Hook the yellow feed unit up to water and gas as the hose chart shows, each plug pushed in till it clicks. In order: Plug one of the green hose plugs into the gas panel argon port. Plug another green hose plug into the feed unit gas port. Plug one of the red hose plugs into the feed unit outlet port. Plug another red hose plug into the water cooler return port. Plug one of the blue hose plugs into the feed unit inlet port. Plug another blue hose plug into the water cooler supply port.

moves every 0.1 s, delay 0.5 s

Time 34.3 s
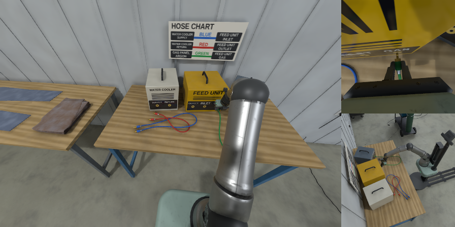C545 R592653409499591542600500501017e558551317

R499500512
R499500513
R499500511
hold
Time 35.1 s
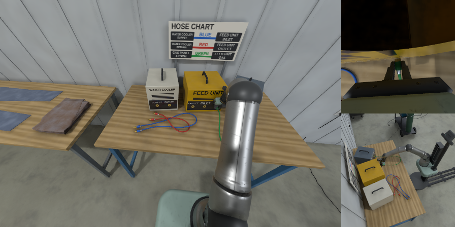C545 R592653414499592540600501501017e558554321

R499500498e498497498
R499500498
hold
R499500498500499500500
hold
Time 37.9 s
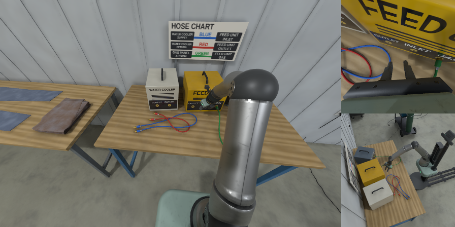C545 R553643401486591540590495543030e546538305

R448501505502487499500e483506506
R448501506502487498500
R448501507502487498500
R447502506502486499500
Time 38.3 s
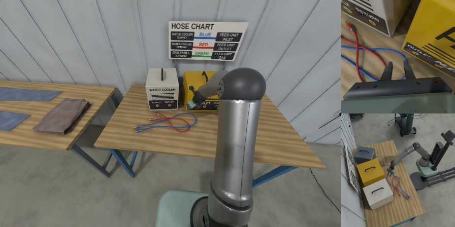C545 R530643401481590538579491560030e538538306

R448505505502485499500
R451507504501484499500
R459508502501485500500
R469509500501487500500
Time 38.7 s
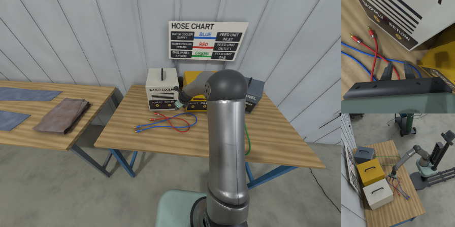C545 R507644404476590536565487575030e530541309

R480507499501490500500
R487505500500494501500
R494502500500497501500
R497501500
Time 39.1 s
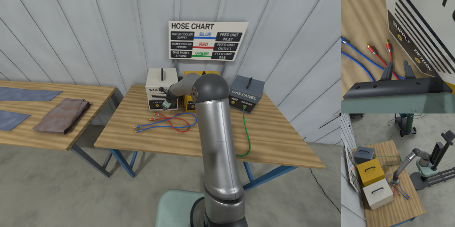C545 R487646406470590532549485586030e525545313

hold
hold
hold
hold
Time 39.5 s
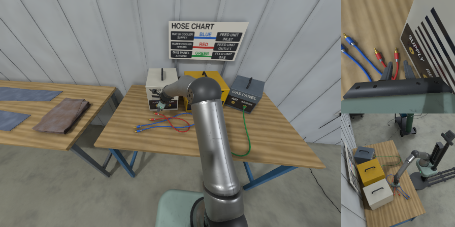C545 R476649406465589528535485593030e524550317

hold
R498506501500500500509
R495513502
R491520503
R490523503
R491523503
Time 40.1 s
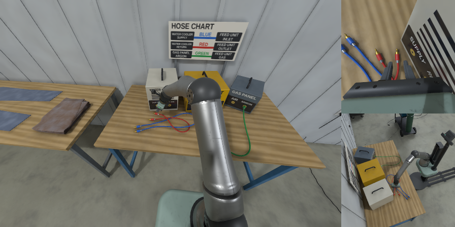C545 R476649406465589528534484593030e524550317

R492518503
R494514502
R496511501
R498506501
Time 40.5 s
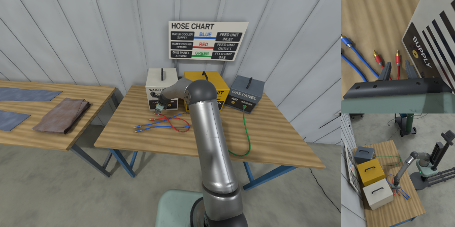C545 R473657407465589528534485593039e522554321

hold
hold
R500500500500501500461
hold
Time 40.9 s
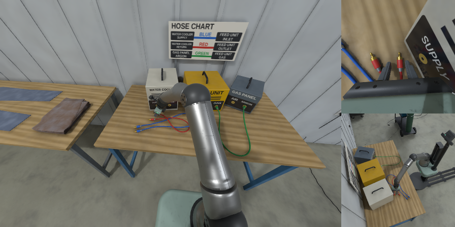C545 R470664408465589528534485593039e520559324

hold
hold
hold
hold
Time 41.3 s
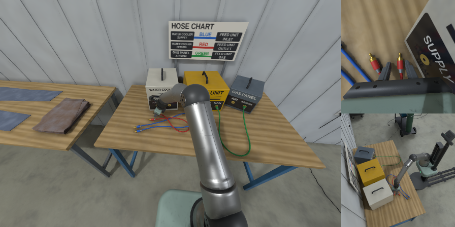C545 R470664408465589528534484593034e520559324

R503494499
R507486497
R514474496500505500500
R521466496500510500500
R526465496499514500500
R530470496499517500500
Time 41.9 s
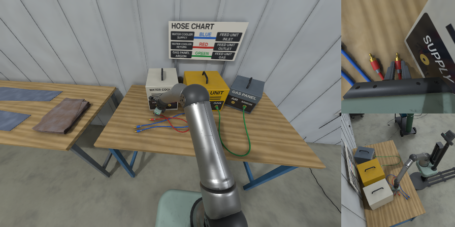C545 R470664408465589528535484592016e520559323

R534479494498518500500e499479478
R538488493498518501500e501484482
R541495494498518502500e506487487
R543498493498518502500
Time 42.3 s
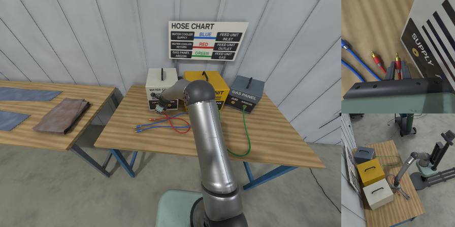C545 R476654406467589531542484589016e522551318

R544501492497518502500
R544502492497518503500
R544502493498517503500
R545501492498517502500
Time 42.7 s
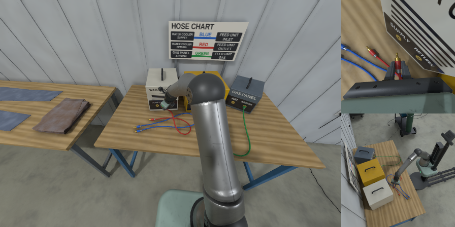C545 R493644404476590537567487573016e523541307

R544502493498518503500
R542503495499518503500
R540506500500518503500
R537508506501518502500
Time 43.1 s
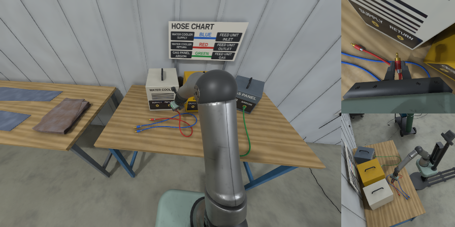C545 R510645400482590539583492555016e527538305

R530511513501516501500
R522511516502513501500
R514510515502509501500
R509506511502506500500
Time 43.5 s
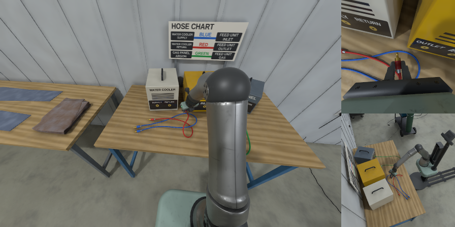C545 R531646397490590541596498528016e532536303

R504504506501503500500
R501501503500502500500
hold
hold
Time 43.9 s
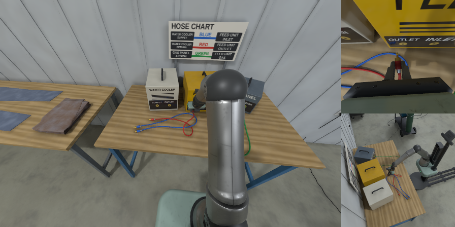C545 R543651403497589545600500506016e533540309

hold
hold
hold
R500500504
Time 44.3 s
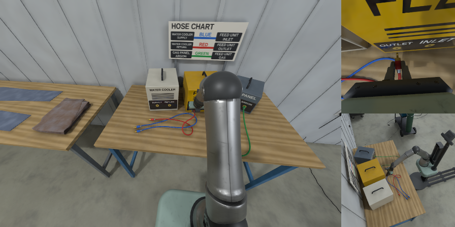C545 R545652405500589546600500501016e532542310

R500501507
R500501508
R500499507
R500500507
R500500507
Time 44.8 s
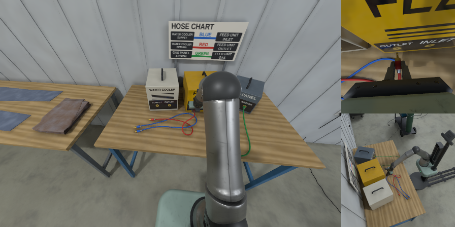C545 R545652405500589546600500501016e532542310

R500500508
R500500509
R500500510
R500500510
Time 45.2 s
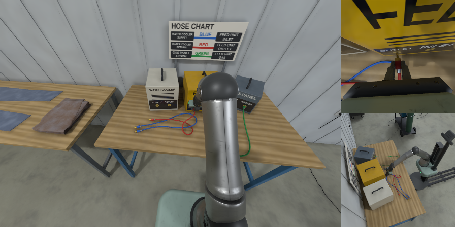C545 R545652408500589545600500501016e531544312

R500500512e497505505
R500499514e497505505
Re499504503
hold
